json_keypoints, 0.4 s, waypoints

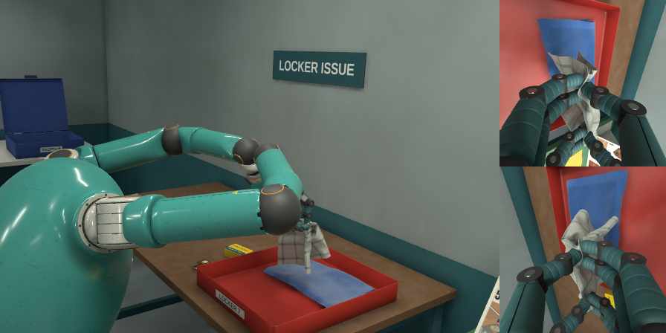R 576 -224 1026, 55 1 -83, -83 0 -55, 0, tips 0 -9 144, 12 5 144, -12 4 146. L 572 -132 1023, 55 1 -84, 84 0 55, 0, tips 0 6 144, 12 -7 146, -12 -5 146. Base. Camera -257 -1168 1472, 55 80 -23, 83 -56 3
{"right": {"points": [509.7, -225.2, 1125.6, 584.6, -224.2, 1031.3, 567.9, -224.2, 1020.2], "thumb": [0.0, -8.9, 144.3], "index": [11.5, 5.4, 144.1], "middle": [-11.5, 3.9, 146.3]}, "left": {"points": [506.1, -133.1, 1123.4, 580.1, -132.1, 1028.4, 563.4, -132.1, 1017.5], "thumb": [0.0, 6.1, 143.7], "index": [11.5, -7.2, 145.6], "middle": [-11.5, -5.4, 145.6]}, "base": [0.0, 0.0, 0.000]}

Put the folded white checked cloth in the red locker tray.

{"right": {"points": [521.9, -318.7, 1123.3, 602.3, -318.5, 1033.6, 586.3, -318.4, 1021.5], "thumb": [0.0, 19.5, 126.1], "index": [11.5, -11.8, 134.9], "middle": [-11.5, -19.4, 132.5]}, "left": {"points": [516.0, -225.0, 1120.3, 595.2, -224.0, 1029.5, 579.1, -224.0, 1017.7], "thumb": [0.0, -21.6, 125.0], "index": [11.5, 15.9, 133.3], "middle": [-11.5, 16.5, 132.8]}, "base": [0.0, 0.1, 0.000]}
